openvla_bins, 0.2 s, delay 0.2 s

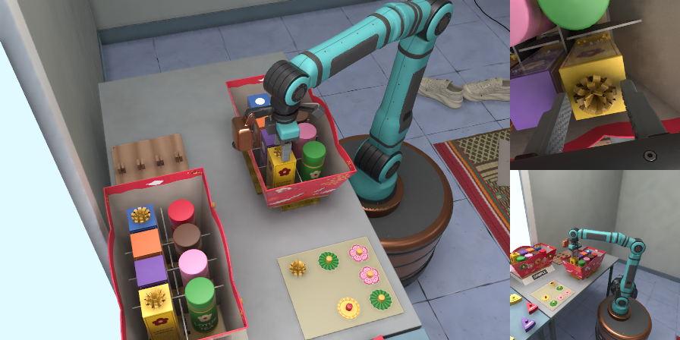R 71 -56 1345, 0 64 77, 27 74 -62, 50. Base. Camera 1188, 1 -64 -77

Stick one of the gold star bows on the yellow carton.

128 127 127 128 128 128 117 128 128 128
